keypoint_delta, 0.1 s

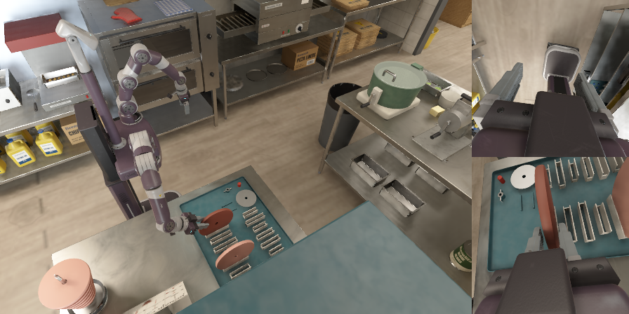R -160 1241 678, 66 65 39, 50 2 -87, 30. L -342 1169 1483, 0 100 0, 45 0 -89, 94. Base. Camera 1398, 0 75 67, 100 0 0

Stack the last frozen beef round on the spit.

R499500500517500473487499525 L500500500 B500500500
